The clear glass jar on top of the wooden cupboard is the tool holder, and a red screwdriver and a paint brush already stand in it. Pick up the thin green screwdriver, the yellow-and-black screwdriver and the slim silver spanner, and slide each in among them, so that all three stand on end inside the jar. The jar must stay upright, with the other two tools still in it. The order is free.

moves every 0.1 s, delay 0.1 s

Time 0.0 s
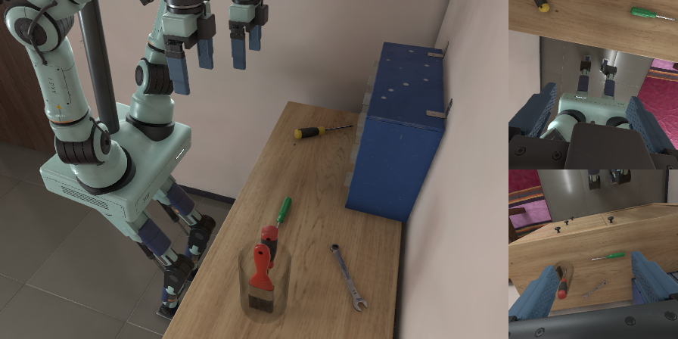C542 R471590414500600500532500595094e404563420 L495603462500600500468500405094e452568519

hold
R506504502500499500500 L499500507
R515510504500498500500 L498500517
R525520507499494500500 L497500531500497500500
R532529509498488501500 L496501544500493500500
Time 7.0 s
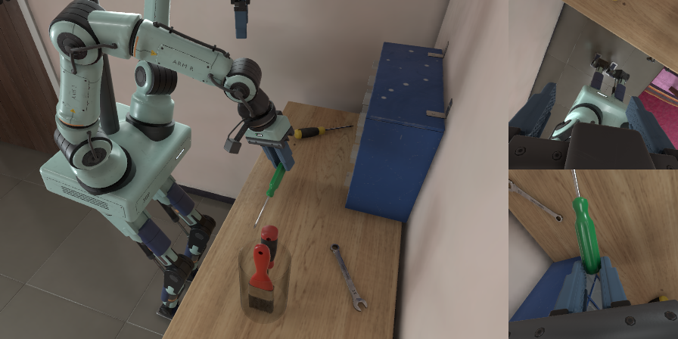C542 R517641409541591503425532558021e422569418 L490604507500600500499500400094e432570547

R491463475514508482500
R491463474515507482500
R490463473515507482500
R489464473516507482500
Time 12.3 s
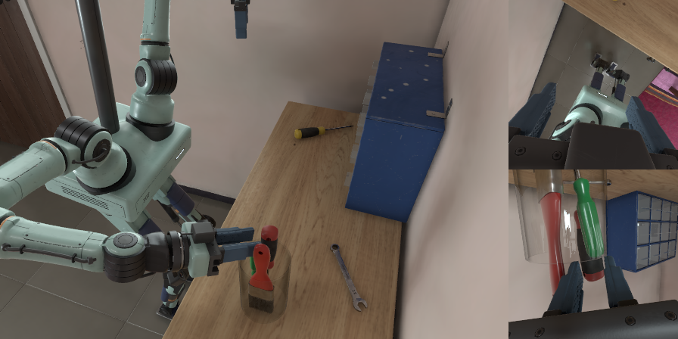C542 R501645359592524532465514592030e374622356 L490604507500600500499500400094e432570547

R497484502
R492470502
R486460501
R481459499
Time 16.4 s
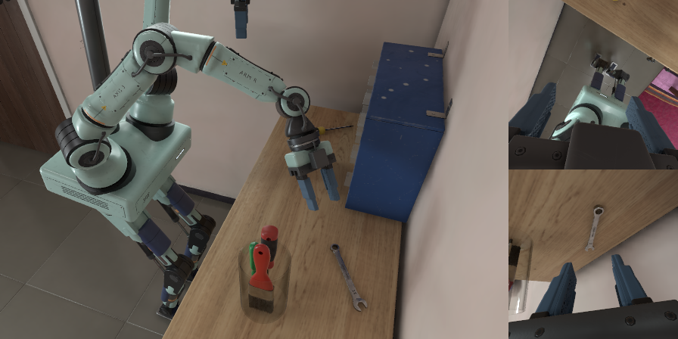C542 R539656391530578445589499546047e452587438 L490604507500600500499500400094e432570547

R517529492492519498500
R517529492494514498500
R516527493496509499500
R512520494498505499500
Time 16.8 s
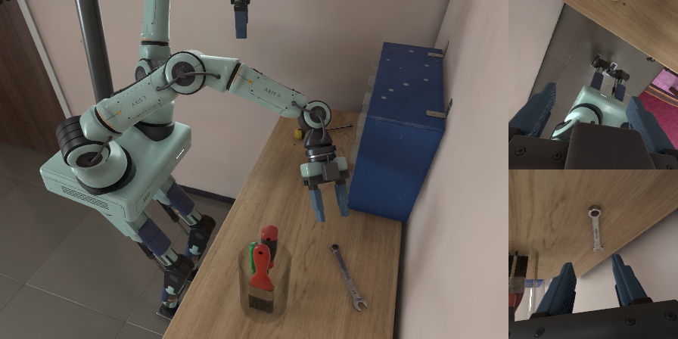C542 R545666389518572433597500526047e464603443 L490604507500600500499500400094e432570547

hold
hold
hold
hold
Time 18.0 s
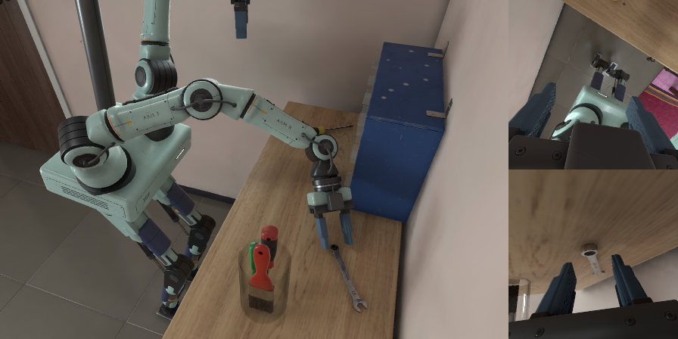C542 R549686384516571431597500523047e471619441 L490604507500600500499500400094e432570547

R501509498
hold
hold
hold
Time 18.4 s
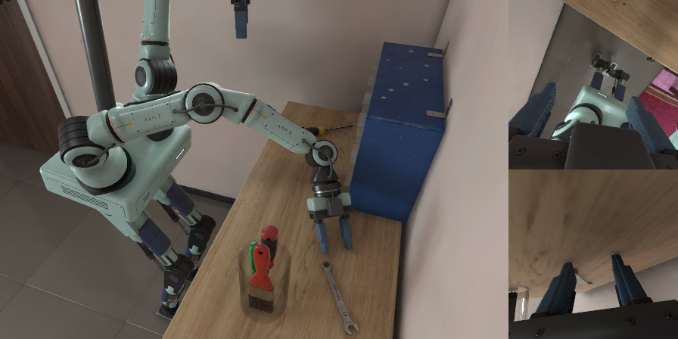C542 R549688384516571431597500523047e471620441 L490604507500600500499500400094e432570547

hold
R498490499501500501500
R497481496504500501500
R494476493511501502500
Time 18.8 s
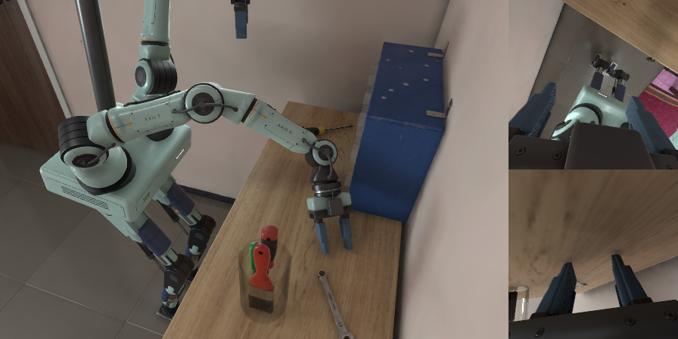C542 R549687384516571431597500523047e471620440 L490604507500600500499500400094e432570547

R491479491517501503500
R489484487522502504500
R487489485524502505500
R486495483525502505500
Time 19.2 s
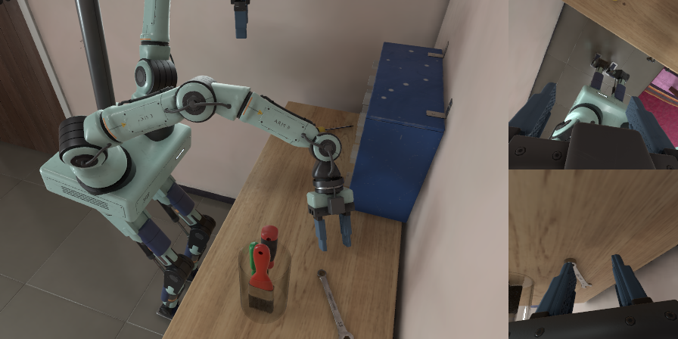C542 R546680381512583446598500521047e469612432 L490604507500600500499500400094e432570547

R486500483525502505500
R485509481523501504500
R486517481519501504500
R489522483513501503500
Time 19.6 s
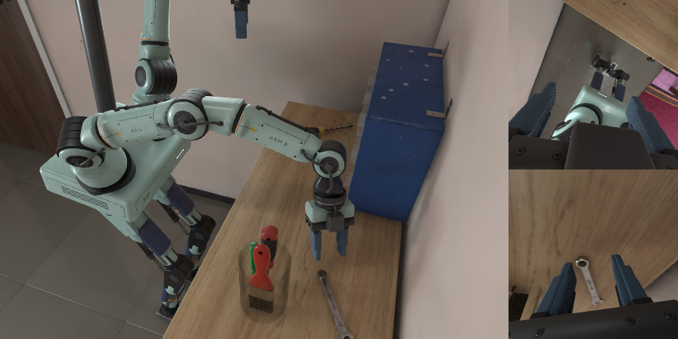C542 R541681375506595470598500519047e468612417 L490604507500600500499500400094e432570547

R493523488
R496520493
R498516496
R499510498
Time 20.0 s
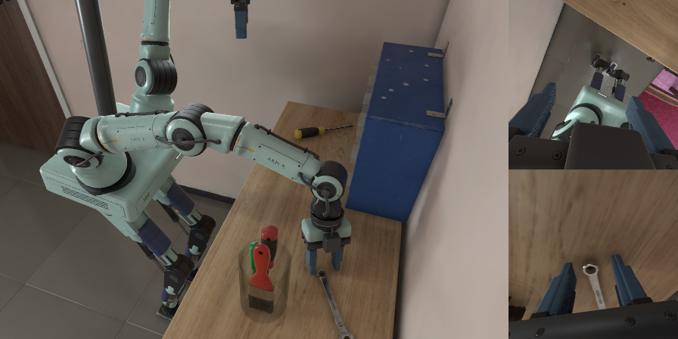C542 R539688371504597478598500518047e468618410 L490604507500600500499500400094e432570547

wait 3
R500500500
hold
R500500499
R499500496500498499500
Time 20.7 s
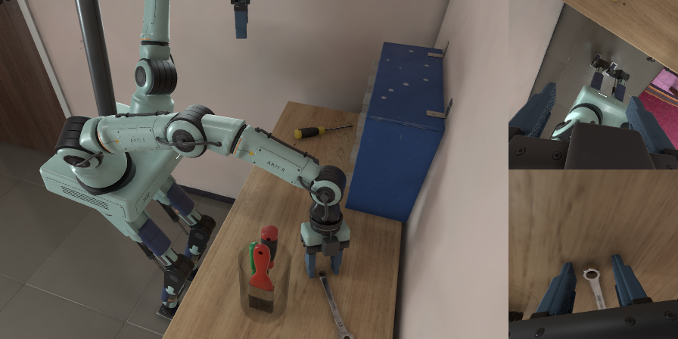C542 R539690371504597478598500518047e468618410 L490604507500600500499500400094e432570547

R498500495500498499489
R498500495
hold
hold
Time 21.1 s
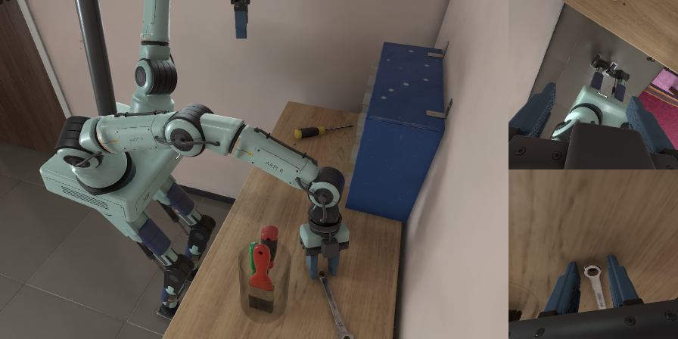C542 R538690369505597478598500520036e467617409 L490604507500600500499500400094e432570547

hold
R500500500500500500464
hold
hold
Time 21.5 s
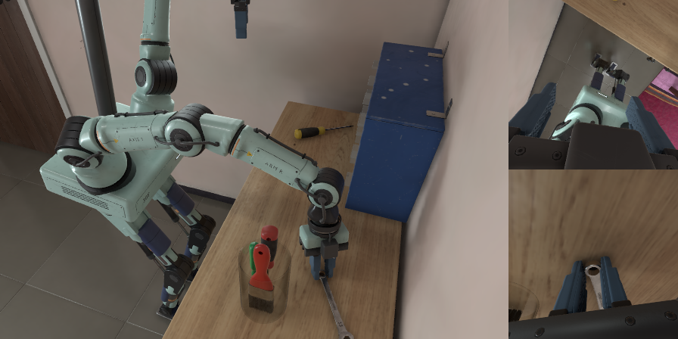C542 R538690369505597478598500520018e467617409 L490604507500600500499500400094e432570547

hold
R500495500
R500488500
R500475499500501499500
R500461499500503497500
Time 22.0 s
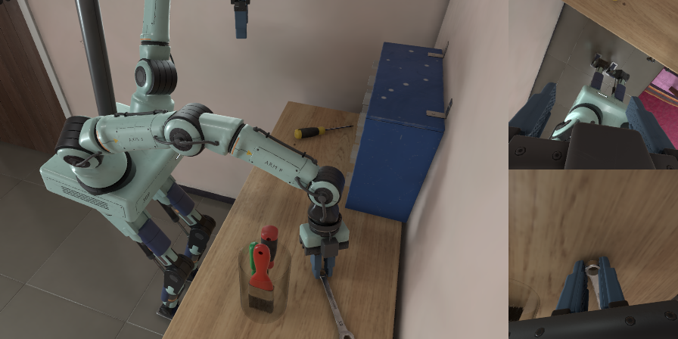C542 R538687369505597478598499520018e467616409 L490604507500600500499500400094e432570547

R500451499501507494500
R499447499501511490500
R500449499502515486500
R500453498503517483500
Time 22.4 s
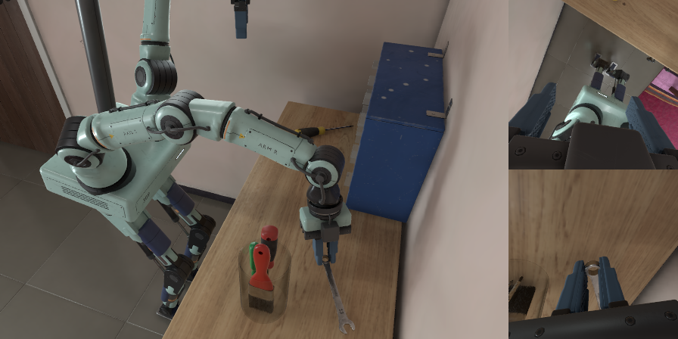C542 R538673369511597478599492512018e464609409 L490604507500600500499500400094e432570547

R500457499504518483500
R499459499505518483500
R499460498505518483500
R498460497506518482500
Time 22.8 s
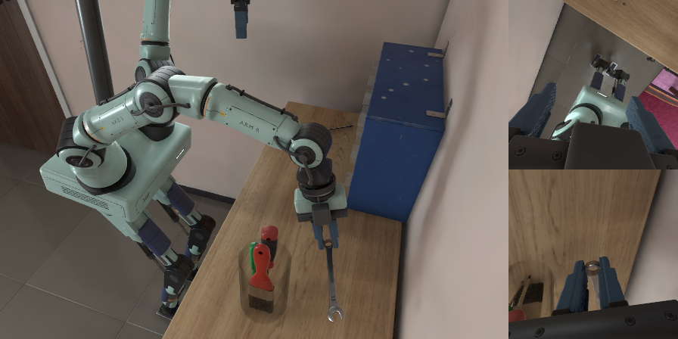C542 R538658368525595479596473491018e456596410 L490604507500600500499500400094e432570547

R498461497506518482500
R497461497507518483500
R496461497508517483500
R496460497509517483500
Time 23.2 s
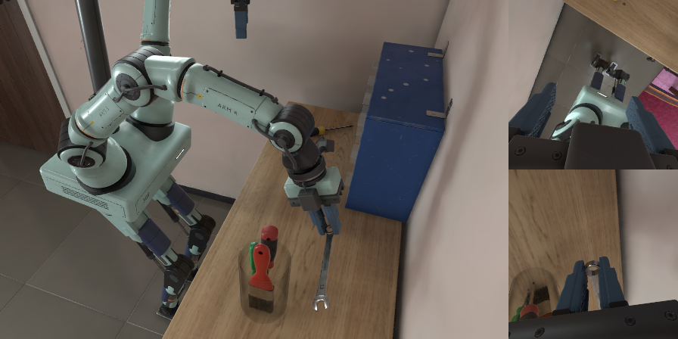C542 R538646367539590480585456470018e448587410 L490604507500600500499500400094e432570547

R495460496509517483500
R495460496510516483500
R493461495511516483500
R493461495511515483500
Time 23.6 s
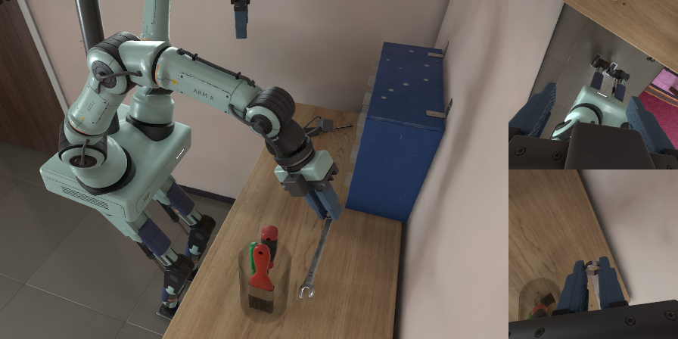C542 R536631366553582481565445447018e437578409 L490604507500600500499500400094e432570547

R492461495512515483500
R491462494512515483500
R490462494513514483500
R489462493514514483500
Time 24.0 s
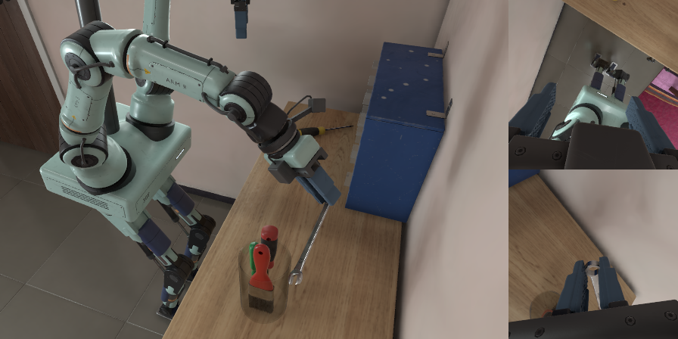C542 R533620364564575482547443432018e430574408 L490604507500600500499500400094e432570547

R488462493514513483500
R487463492515512483500
R485464492515512483500
R484465491516511484500
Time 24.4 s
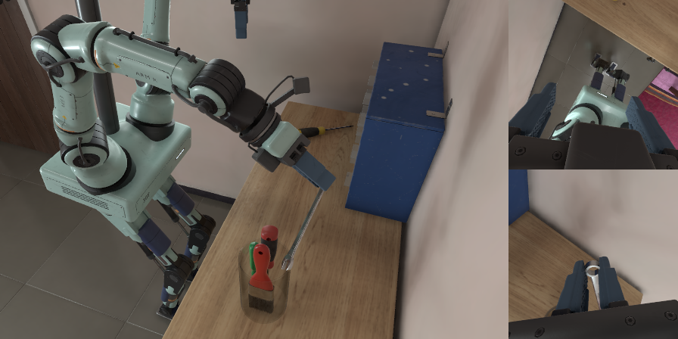C542 R529607362576563483523450416018e417570404 L490604507500600500499500400094e432570547

R483465491517511484500
R481467490517510484500
R479468489517510483500
R476470488517509483500
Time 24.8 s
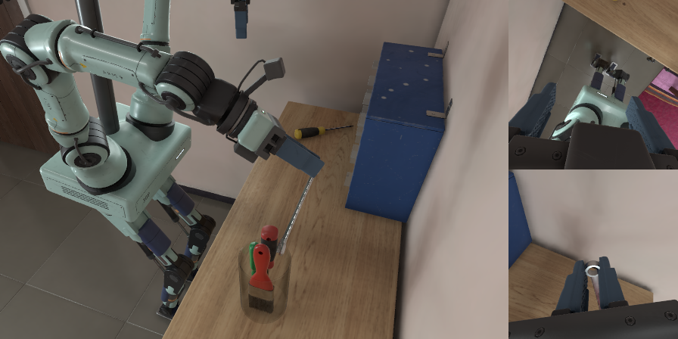C542 R524597359583553484506463407018e409569402 L490604507500600500499500400094e432570547

R474472487518508483500
R472476487518507484500
R469481485519507484500
R466486484519506484500
